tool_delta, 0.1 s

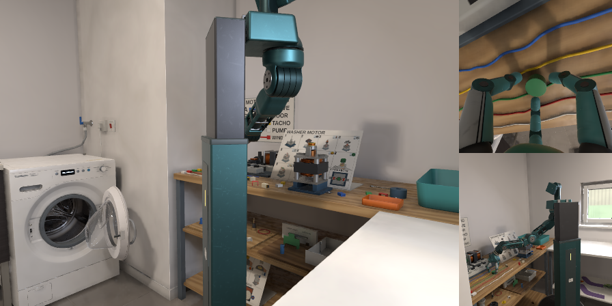R 9 274 1588, 1 99 12, -3 12 -99, 54, tips 0 -35 152, 30 17 152, -31 18 153. Base. Camera 296, 0 10 99, 100 0 0

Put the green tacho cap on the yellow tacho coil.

R500500504500500500501t500500500i500500501m500500500 B500500500
